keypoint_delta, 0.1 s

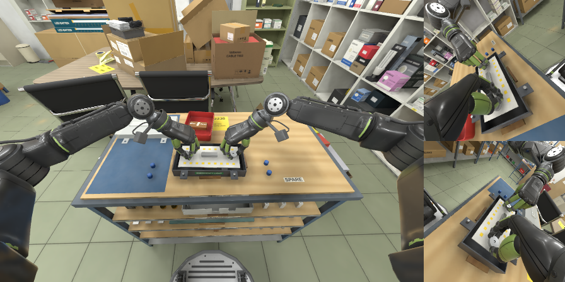R 82 430 347, 0 100 -1, -100 0 -7, 16, tips 8 33 123, 26 60 125, 7 67 125, -10 43 56, -22 42 51. L -92 427 346, 0 100 -1, -100 0 -5, 0, tips 28 -48 121, 30 -56 126, 6 -60 125, -10 -43 56, -22 -42 51. Base. Head 0 46. Camera 496, 0 72 69, 100 0 0

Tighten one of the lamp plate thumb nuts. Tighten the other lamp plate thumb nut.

R498499504505500502496500503t499498500i499503500m500502500r500500500l501500500 L497500502486501501513501502t488520502i495488500m501490501r500502506l500502505 B500500500
